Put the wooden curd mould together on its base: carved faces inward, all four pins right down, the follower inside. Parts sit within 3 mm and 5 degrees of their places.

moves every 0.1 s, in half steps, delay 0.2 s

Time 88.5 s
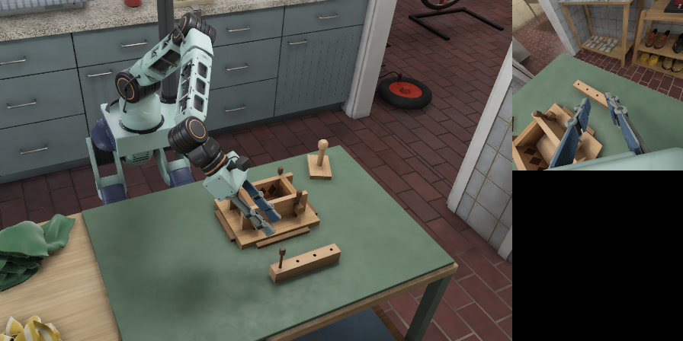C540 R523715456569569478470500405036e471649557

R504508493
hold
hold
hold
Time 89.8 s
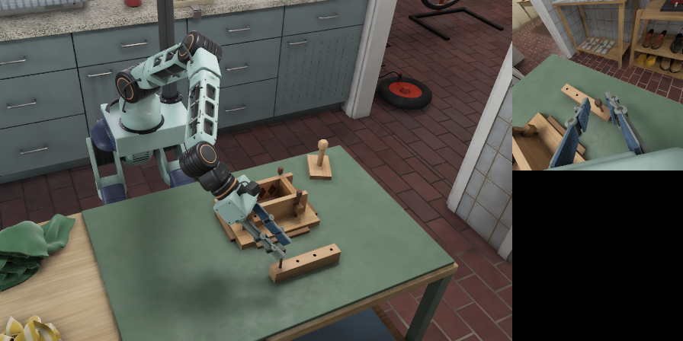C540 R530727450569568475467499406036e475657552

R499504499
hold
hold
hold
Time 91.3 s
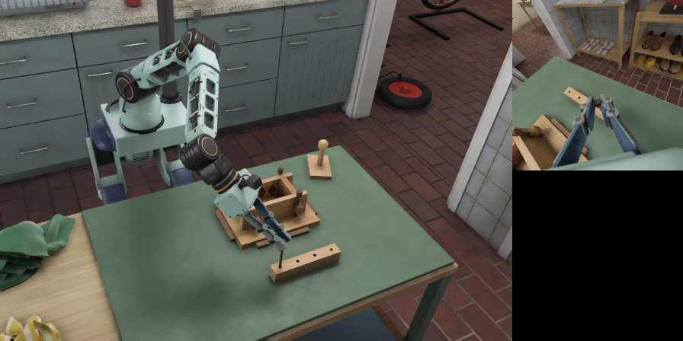C540 R529719450569568475467499406015e473653553

R468456574e481436570
R459458591e469426584
R458464595e458430584
R459472591e450438578
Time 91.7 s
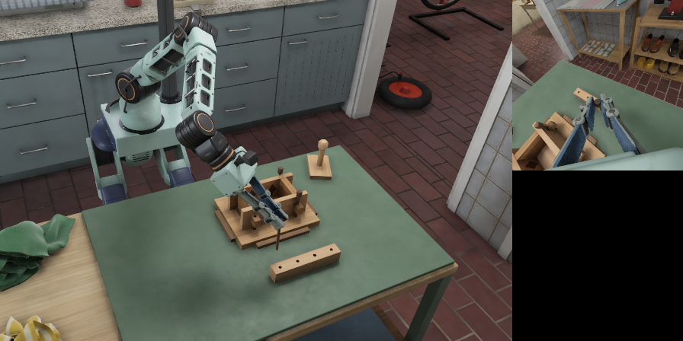C540 R525708461570567474467499406015e469641567

R461476584e444448569
R468486566e450460552
R478496546e464474534
R491504522e483490516
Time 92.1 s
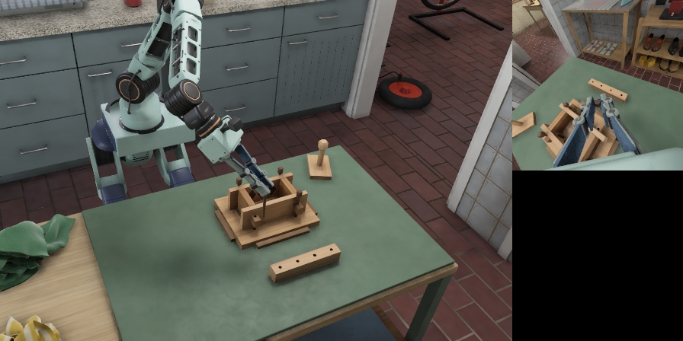C540 R517702478569567474466499406015e460631580

R498506507e497498503
Re501500499
hold
hold
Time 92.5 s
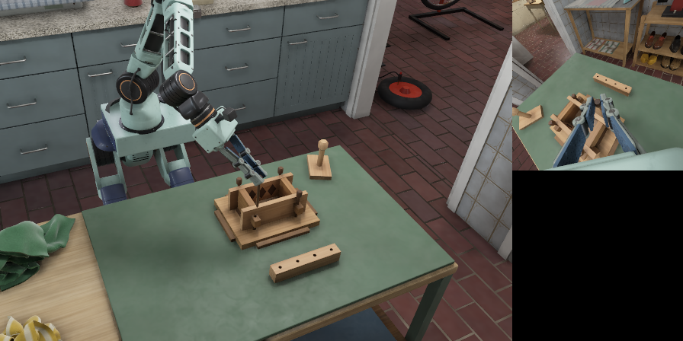C540 R514702485569568475467499406015e455627585

hold
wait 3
R500520500501500499500
R497538500
R497540503
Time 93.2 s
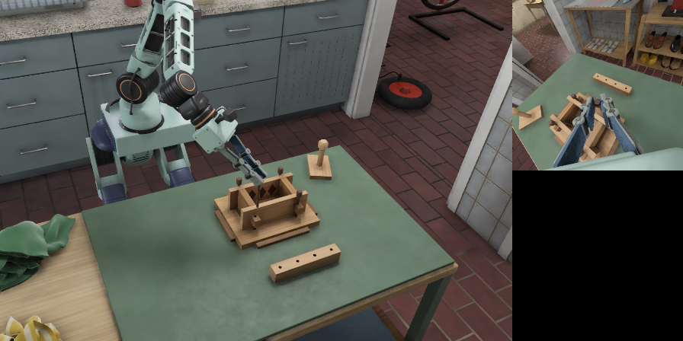C540 R514703484569568476467500406015e456628584

R497530506
R498520504
R499514501
R500512500
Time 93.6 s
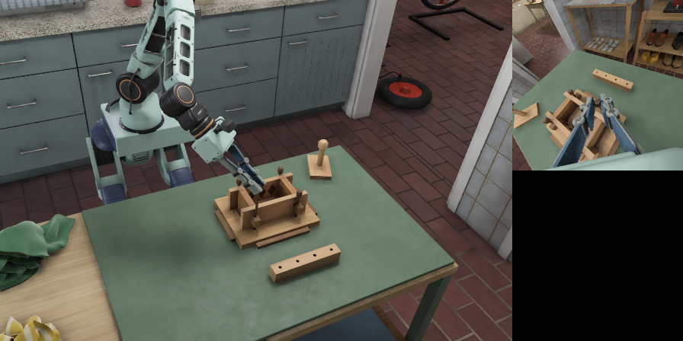C540 R514710485570568476467500406015e457629583

R500510500
R500506500
hold
hold
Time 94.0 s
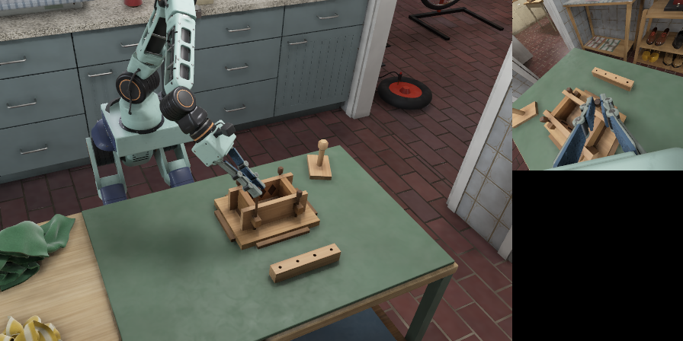C540 R514712485569568476467500406015e458629582

R500512500
R500524500e514508495
R500530500e517510495
R501528499
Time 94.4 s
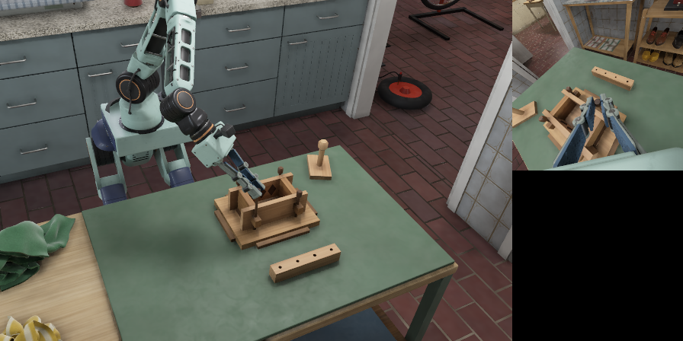C540 R514714485569568476467500406015e458629582

R500528500
R500528500
R500526500
R500526500
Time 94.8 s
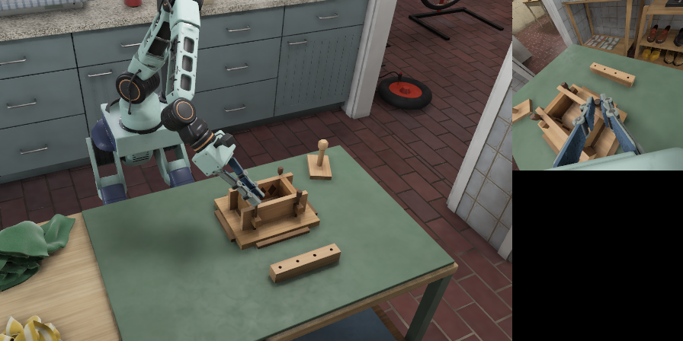C540 R514721485570568476467500406015e462632579

R500518500
R500510500
hold
R500502500
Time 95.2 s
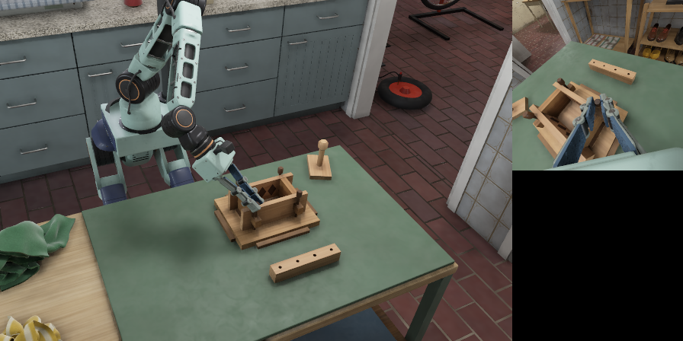C540 R514725485569568476467500406015e463633578

hold
hold
R500500500500500500521
hold
R500498500
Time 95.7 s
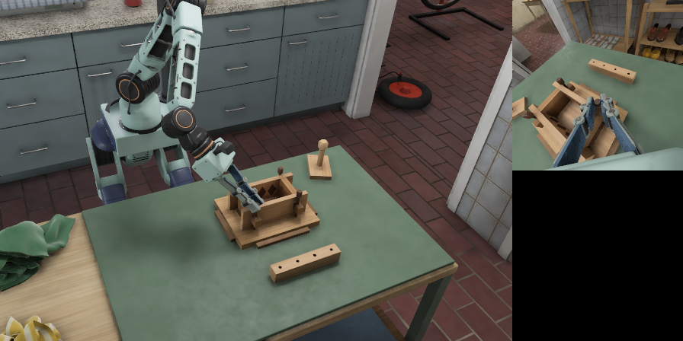C540 R514725485570568476467500406015e463633578

R500496500
R500494500
R500490500
R494482503
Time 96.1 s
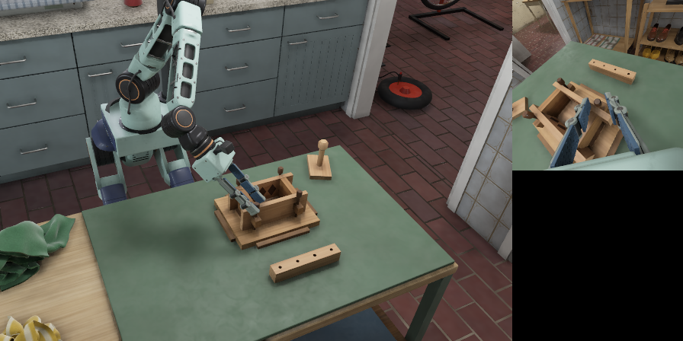C540 R514725485569568476467500406036e463633578

R489474505
R486472505
R489476503
R493488501
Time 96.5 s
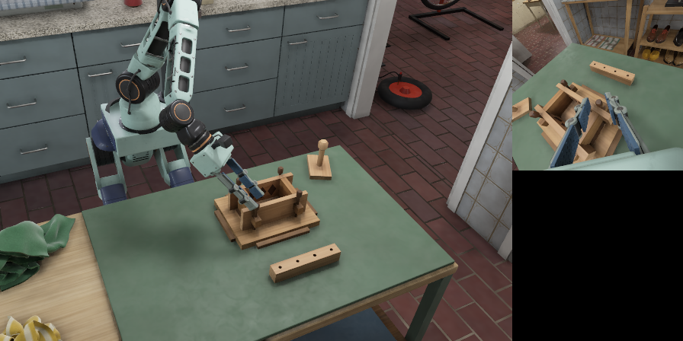C540 R512720486570568475467500406036e459630580

hold
R500500500
hold
hold
R510484513500496500525
